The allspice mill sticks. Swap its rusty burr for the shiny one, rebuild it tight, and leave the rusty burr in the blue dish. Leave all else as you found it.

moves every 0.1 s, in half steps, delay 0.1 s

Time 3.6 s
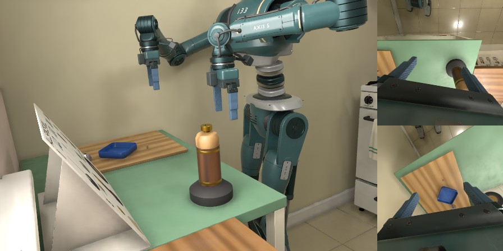C515 R467539542500600500522500402110e486513608 L523553472500600500523500403110e593490447

hold
B500501501
B499504503
B499509505
B498513508
B497517511
B497521513
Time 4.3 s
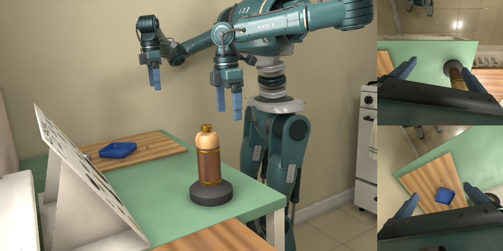C515 R469539534500600500524500403110e488513601 L527553465500600500525500403110e599490442

B496524515
B495527517
B495530519
B495532521
B494535522
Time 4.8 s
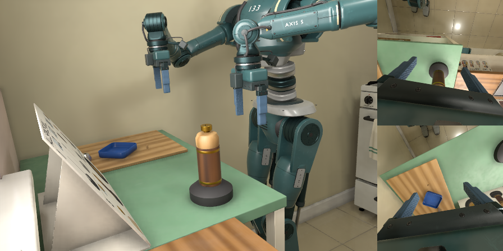C515 R478539515500600500530500405110e493513580 L540553450500600500531500405110e614490430

B494536523
B494537523
B494537524
B493538524
B493538524
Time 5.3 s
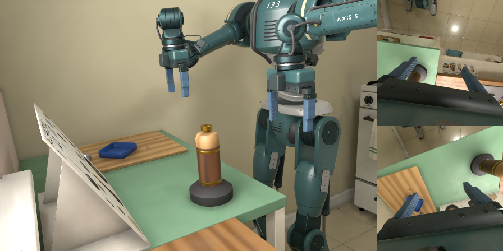C515 R494539485500600500539500408110e502513554 L562553426500600500540500408110e636490415

B494537523
B494535522
B495533521
B495531520
B495528519
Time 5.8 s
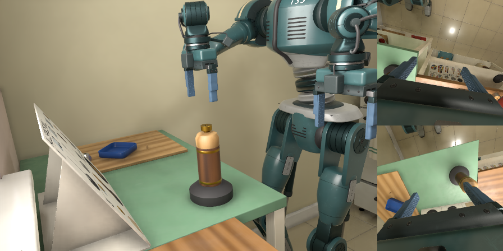C515 R510539460500600500547500412110e512513530 L583553407500600500547500412110e658490402

B496525517
B497522514
B497519511
B497515509
B498510507
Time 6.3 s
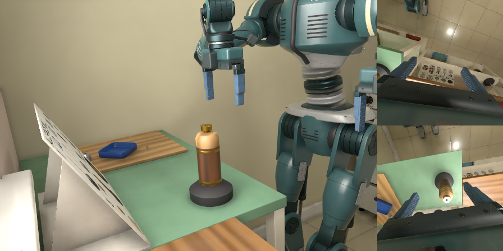C515 R521539446500600500551501414110e520513516 L596553397500600500552501414110e671490396

B499506504
hold
hold
hold
hold
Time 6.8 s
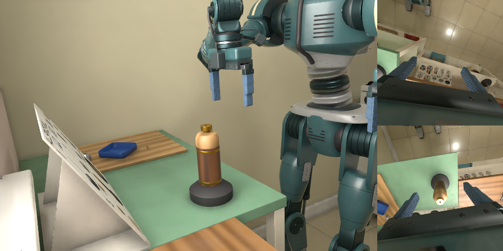C515 R523539445500600500552500414110e521513514 L598553396500600500552500415110e673490395

hold
hold
L500500500500502500500
L499500498500504500500
L496502497503508501500
L494502496504512503500
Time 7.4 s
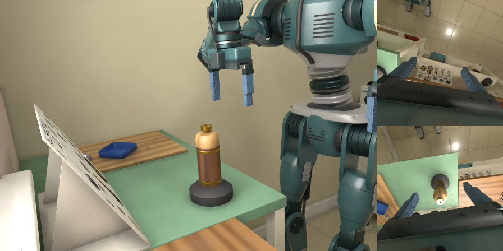C515 R523539445500600500552500414110e521513514 L598553396499600502549502413110e673491395

L493502494504518503500
L492502493504522503500e495514498
L488502493504526505500e495516498
L485502492504530505500e492520497
L483504492506534504500e491520495
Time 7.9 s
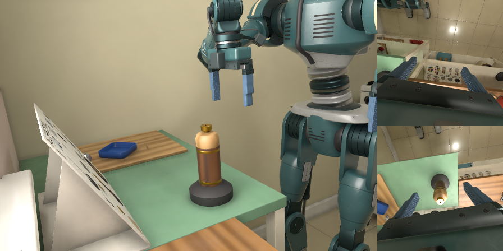C515 R523538445500600500552500414110e521513514 L595554394497600506526507404110e672495395

L480504494507540506500
L477504493506544508500
L472504493505548511500e480520494
L469502495505552511500e474520492
L464500495505556511500e469520490
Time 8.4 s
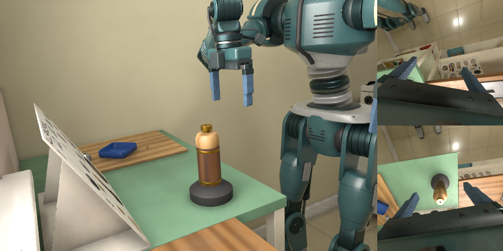C515 R523538445500600500552500414110e521513514 L588555392493599513486512402110e667501393

L463500496503560512500e464520490
L458496496502564514500e462514489
L457492498502566514500e462510489
L453488498501570515500e455506488
L453486498498570514500e450502488
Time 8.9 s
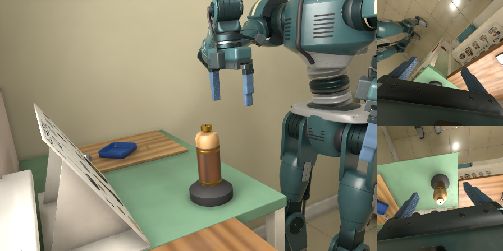C515 R523538445500600500552500414110e521513514 L575553391492597521426508433110e656505390

L452482496496572515500e450496488
L452478496496572515500e448490489
L452476496494572516500e449486491
L454472495493572514500e452478492
L457468494493570512500e450472493
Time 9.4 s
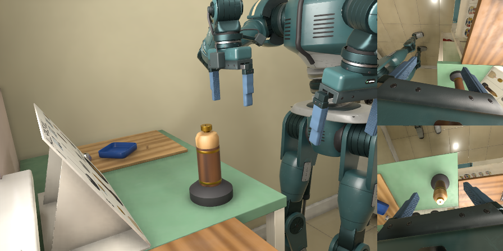C515 R523539445500600500552500414110e521513514 L562546390494597522400495494110e642502387

L456462492490570511500e451468495
L460460490489568510500e454466497
L464458489489564510500e460466499
L468458489488560508500e462460500
L472456487487556506500e465460501
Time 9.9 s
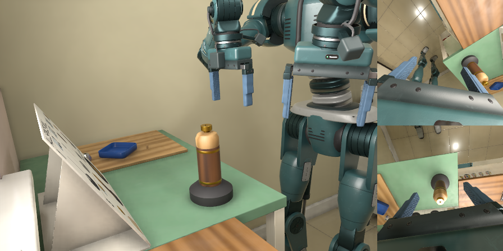C515 R523539445500600500552500414110e521513514 L552535387497599514416490553110e629492387

L476456487489552505500e473458504
L478456486490548502500e474456506
L482456486490544502500e478462506
L485460487490540502500e483464506
L488464488489534501500e481466507
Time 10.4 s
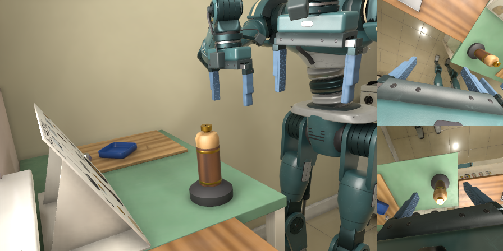C515 R523538445500600500552500414110e521513514 L548525383499600507443494582110e622481388

L490466489491528500500e486472507
L491472491494522501500e489478505
L495478494496518500500e491482504
L497484495496514500500e493484503
L498490496497508499500
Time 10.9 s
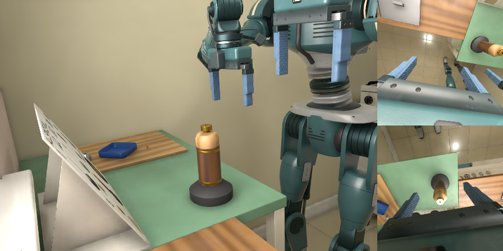C515 R523539445500600500552500414110e521513514 L546517381500600500462500592110e620475389

hold
hold
R497502504499498503475
R481514520494486510500e472502535
R461526539489472519500e448496571 L500500500
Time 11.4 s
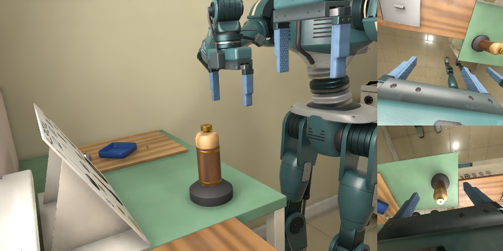C515 R520541447495600497558501418096e518513517 L546517381500600500462500593110e619475390

R448530549486464527500e441490590
R449532551488460530500e446484592
R451530550492458530500e459490586
R451526546495458531500e472500580
R453524540496458533500e480502574
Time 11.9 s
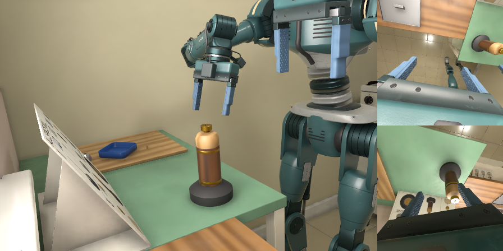C515 R507548459473595483581513442085e506511540 L546517381500600500462500593110e619475390

R453522540499456536500
R454520538503454539500e489504570
R456516534504454540500e494506567
R465514528506458537500
R471510523507462534500
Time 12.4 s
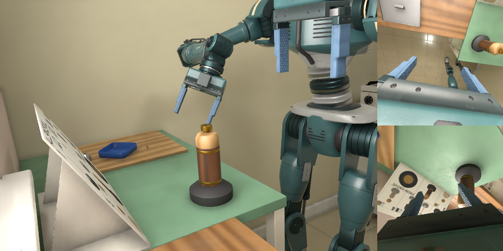C515 R495553469450580468587547483085e503512559 L546517381500600500462500593110e619475390

R475508516509464533500
R476508516510462535500
R482506513510462535500
R485506510512466534500
R489504505512470530500
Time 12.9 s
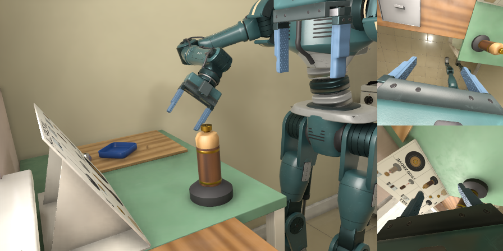C515 R490555473440568457570571514085e502510568 L546517381500600500462500593110e619475390

R491504504511472528500
R493504503513470532500
R495506503515466537500e500490513 L497500504500502500460
R499504498515466537500 L485506520498506501460
R501504497515470533500 L471514542498510501460
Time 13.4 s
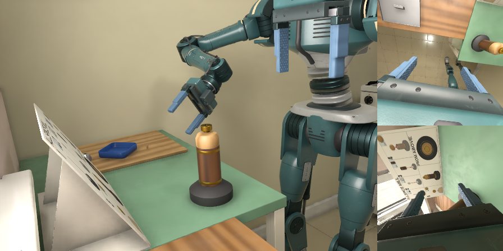C515 R488556473435553445533584543085e502508572 L544518384500600500465500594095e618475390

R503506496515472531500 L462518556500514500460
R504506494515472531500 L458520560500514500460
R509506491516468534500 L457522563500514500467
R512506488518466538500 L458522562500516500500e459500515
R512506488517470536500 L458520562500516500500e458498518
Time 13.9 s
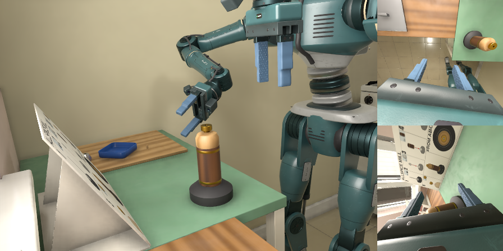C515 R490557471437543435494581559085e502507573 L533523399500600500477500597054e608476393

R515506489515474531500 L458518560500514500500e458502520
R518508487515472533500 L458520560501514502500e455506521
R521508483518468538500e497490484 L457522563501516502500e458508524
R525510479519466540500e496490478 L458522562500516500500e453508527
R530510475518466542500e497494475 L458520560500516500500e453506531
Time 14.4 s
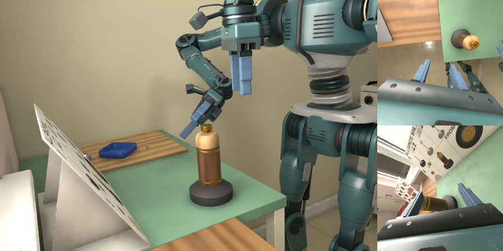C515 R496560466445533423448558562085e501505570 L521529417500600500493500600048e595478399

R533514476518466542500 L458520560500514500500
R536516474519464544500 L458522562500514500500
R541516470519462549500 L458520562501516502500
R548518466518460551500e502510471 L458520562501516502500
R547518469518462547500e503514479 L460520556500514500500
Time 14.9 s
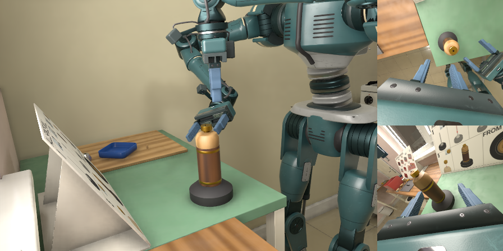C515 R506564459459527413414520546085e501505562 L510534432500600500506500600048e582480409

R541516474514468540500e505520487 L466518549500512500500
R524510484507482523500e503514496 L479510530
R508502494502494508500e502506499 L494502510
Re500500500
hold
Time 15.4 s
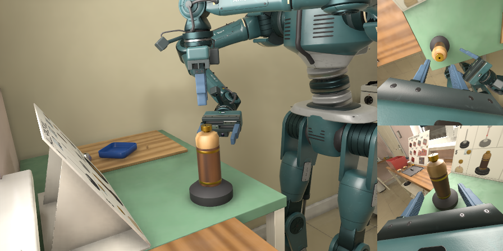C515 R511566455468526409406499533085e502508560 L506536439500600500511500599048e577482415

hold
R500498500
Re497502504 Le502500499
Re498504505 Le501506502
Re496506506 L500498500500502500500e501510502
Re494506507 Le501512502
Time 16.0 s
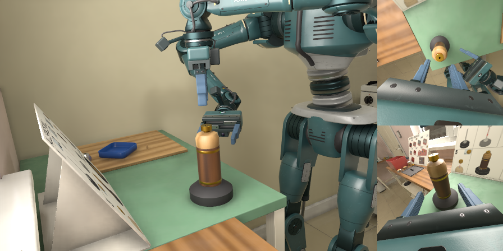C515 R512566455468526409406500533085e501509560 L506536439500600500511500599048e577483415

Re494508507 Le502516504
Re494508507 Le500518504
Re494510507 Le500518504
R500498500e494510507 Le500518504
Re496510506 Le501520506
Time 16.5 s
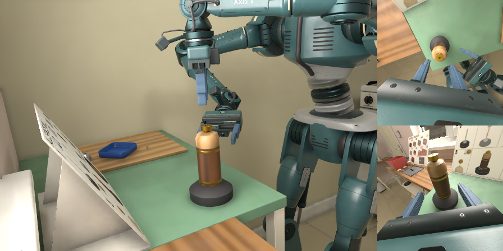C515 R511566455468526409406500533085e500512562 L506536439500600500512500599048e577488416

Re497510508 Le501522506
R500500500e497510508 Le501520506
Re498508505 L500500500e501518506
Re498508505 Le499518507
Re499508507 Le499518507
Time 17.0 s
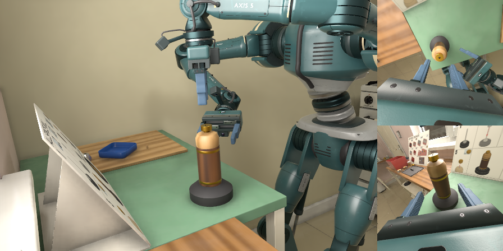C515 R511566455468526409406500534085e499515563 L506536439500600500512500599048e577493418

R500502500e501508506 Le502516508
Re500506504 Le502514508
L500502500
L500500500
hold
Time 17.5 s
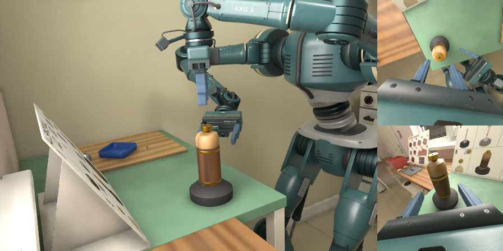C515 R511566455468526409406500534085e499516564 L506536439500600500512500599048e577496419

hold
hold
hold
R494504483 L502520499
R486506462 L501538497500502500500
R482510444 L500554496500504500500
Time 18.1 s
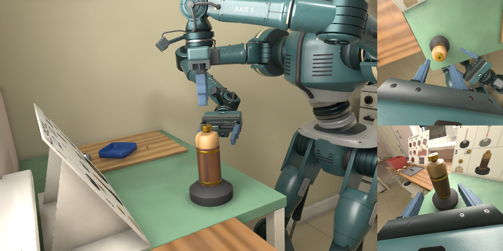C515 R510567451468525409406500534085e499517561 L506540439500600500512500599048e577498418

R479512437 L501558497500504500500
R480514439 L501550497
R481514445502500499500 L499538498500502500500
R483512455 L500526500
R487510464 L501516502
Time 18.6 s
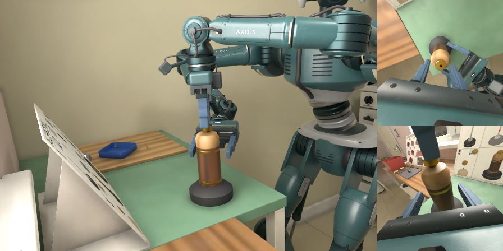C515 R505569437468526409406500533085e501519548 L506552439500600500515500599048e578504415

R492508475 L500508500
R495506485
L500500500
R497500499
R500500500500500500460 L500500500500500500464
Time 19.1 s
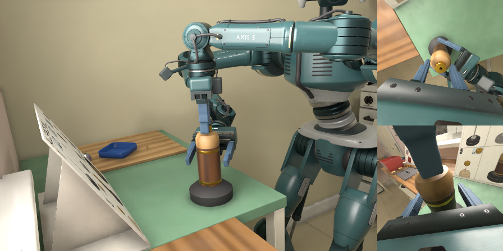C515 R503571432468526409406500533085e501521545 L506553439500600500515500599048e578505415

R500500500500500500460 L500500500
R500500500500500500460
R500500500500500500464
hold
R500500500
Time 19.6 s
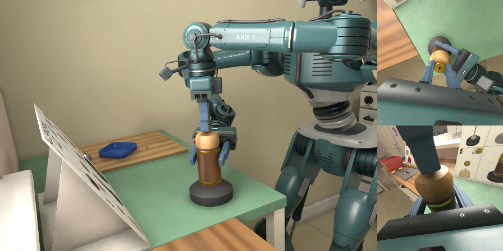C515 R503571432468526409406500534057e501521545 L506553439500600500515500599027e578505415

hold
hold
L499498498500454500500e501494502
L499496498500406500500
L499496498500388500500e501490502
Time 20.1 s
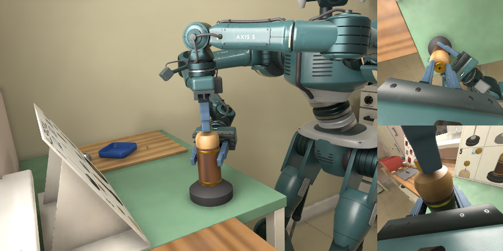C515 R503571432468526409406500534056e501521545 L506553439500600500471500596027e578504415

L499494498500388500500
L500494500500386500500
L500494500499388498500e500490504
L500494500499388498500
L498494501499388498500e499486507
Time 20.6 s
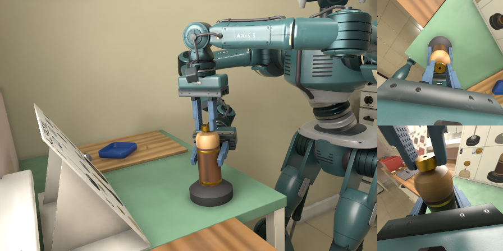C515 R503571432468526409406500533056e501521545 L506553439500600500403500522027e578502416

L498494501500388500500
L498494501500386500500
L498494501499388498500e499488507
L496494502499388498500
L496494502500388500500
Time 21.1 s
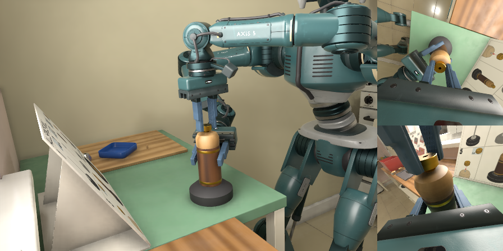C515 R503571432468526409406500534056e501521545 L506553439501600500425500434027e578500416

L498494501500386500500e500486504
L496494502500388500500
L496494502500386500500
L496494502500388500500e502488504
L497494499500388500500
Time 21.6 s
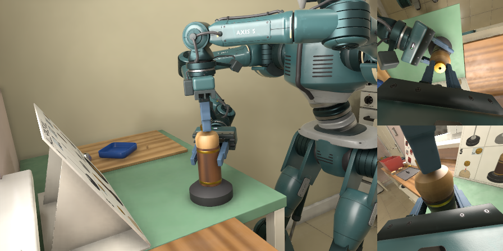C515 R503571432468526409406500534056e501521545 L507553439501600500521500402027e578498417

L496494500500388500500
L496494500498388501500e503484505
L497494499498388501500
L497494499498386501500e503482505
L497494499500386500500
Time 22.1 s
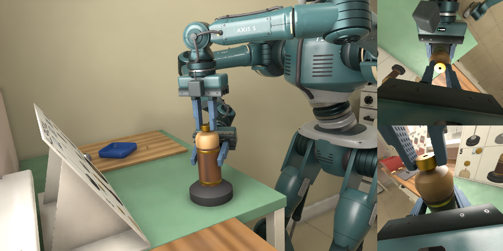C515 R503571432468526409406500534056e501521545 L506553439500600501598500480027e579494418

L496494497500388500500e502482508
L497494499500388500500
L497494499497386499500
L499494498499386498500e499482512
L499494498499396498500
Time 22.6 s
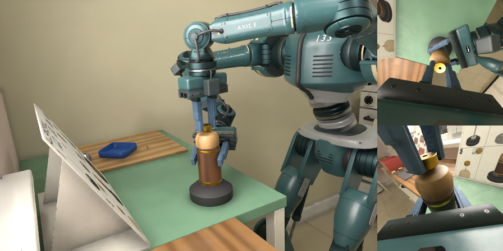C515 R503571432468526409406500533056e501521545 L506553439499600500574500568027e579491419

L499494498500434500500
L500494500500478500500
L500494500500496500500
hold
hold
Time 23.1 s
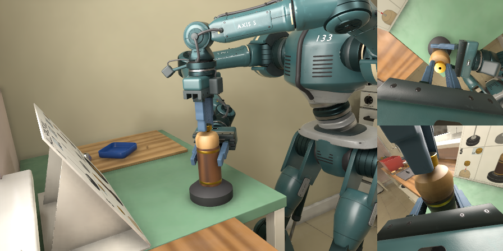C515 R503571432468526409406500533056e501521545 L506553439499600500551500586027e579490420

L500494500500500500515
hold
hold
hold
L500504500500508500500
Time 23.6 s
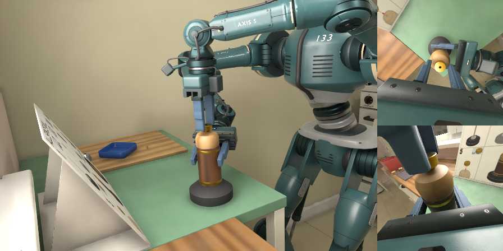C515 R503571432468526409406500534056e501521545 L506552439499600500551500586042e579489420

L500504500500550500500
L500504500500596500500e497512495
L500504500500616500500
L502504499500618500500
L502502499500620500500e499514494
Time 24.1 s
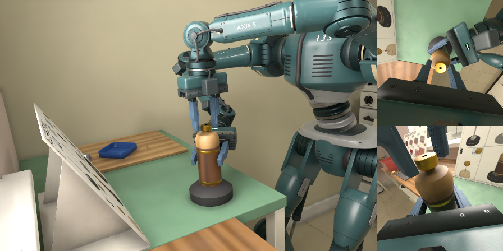C515 R503571432468526409406500534056e501521545 L506553439500600500597500523042e579493418

L500500500500620500500
L500500500500620500500e498512496
L500502500500620500500
L500500500500618500500e499508498
L500500500500620500500
